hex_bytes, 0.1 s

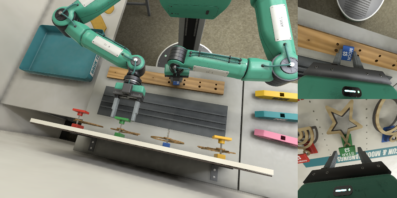R -174 571 134, -21 -1 -98, 98 0 -21, 67. L 33 797 374, 0 100 0, 99 0 -11, 33. Base. Camera 837, -13 94 32, 99 14 0

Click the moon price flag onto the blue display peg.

7FF7FB75A80080080064B7F77F977380A7C181DCB0800800800
